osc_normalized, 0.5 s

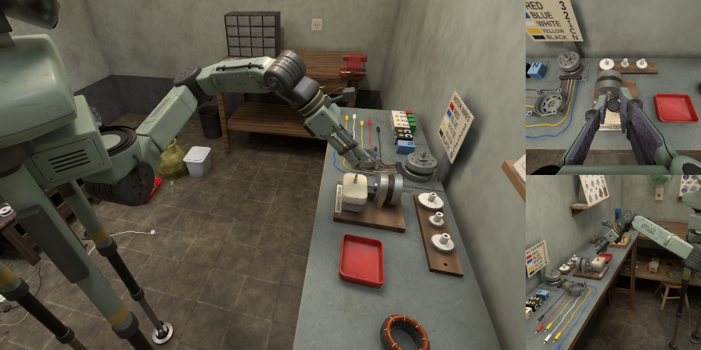R 711 -263 159, 47 -53 -71, -75 -67 0, 18. Base. Camera 244 -603 524, 41 67 -62, 84 -54 -4

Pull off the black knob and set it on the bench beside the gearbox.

[0.161, 0.468, -0.421, 0.000, 0.000, 0.000, 1.00, 0.000, 0.000, 0.000]
